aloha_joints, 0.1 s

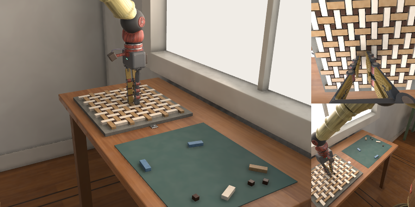R joints -6 50 23 60 0 46 25, 759 71 39, 0 0 -100, 33 94 0, 17. Torso joints 249. Camera -22 -734 469, 69 62 -38, 67 -74 0
[-0.097, 0.873, 0.407, 1.048, -0.005, 0.808, 0.441, 0.13, 0.249]

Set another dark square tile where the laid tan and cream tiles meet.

[-0.082, 0.822, 0.418, 1.089, -0.005, 0.806, 0.426, 0.16, 0.249]
